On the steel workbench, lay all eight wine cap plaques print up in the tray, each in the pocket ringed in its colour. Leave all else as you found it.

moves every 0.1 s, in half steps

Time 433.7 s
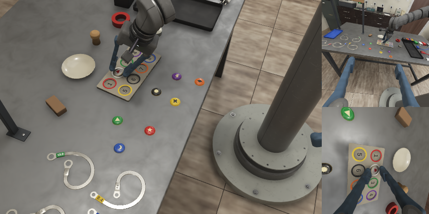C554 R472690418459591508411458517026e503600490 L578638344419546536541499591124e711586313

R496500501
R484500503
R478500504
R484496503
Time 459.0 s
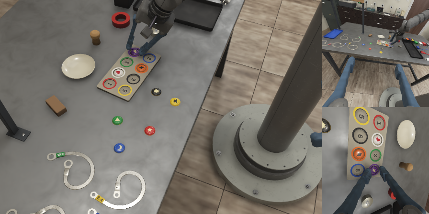C554 R483690439458590508411457517026e505596510 L578638344419546536541499591124e711586313

R486490502
R497482496500500498500
R518482473499504492500
R537486445495506485500
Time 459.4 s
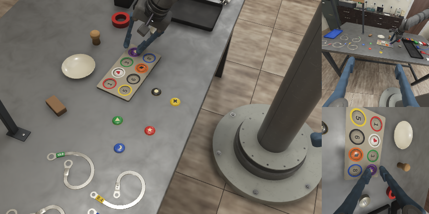C554 R482688439459591508411458518026e504594510 L578638344419546536541500591124e711586313

R557494417494510479500e486500429
R567498404494512477500
R574500394494512475500
R575500392494512475500
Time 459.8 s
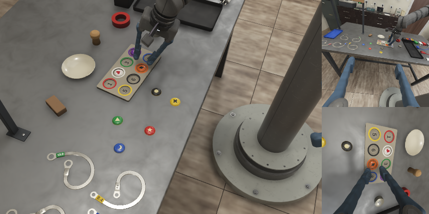C554 R491687424471595506408470524026e502595498 L578638344419546536541500591124e711586314

R575500392494512475500
R575500390492512475500
R575502390492512475500
R574506394492512475500
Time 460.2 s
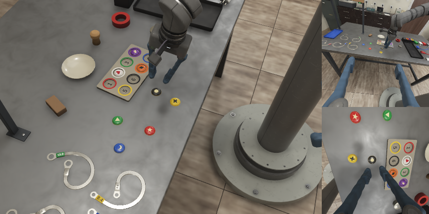C554 R503687406485599504406484532026e502597483 L578638344419546536541500591124e711586313

R566510408492512475500
R553512426492512475500
R533510454
R516504475
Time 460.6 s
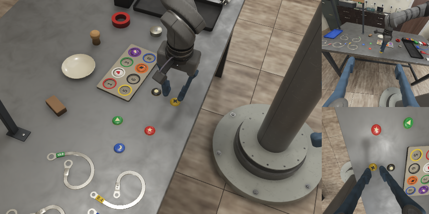C554 R511689394497600501407497538026e504601472 L578638344419546536541500591124e711586313

hold
hold
R500500500500500498500
hold
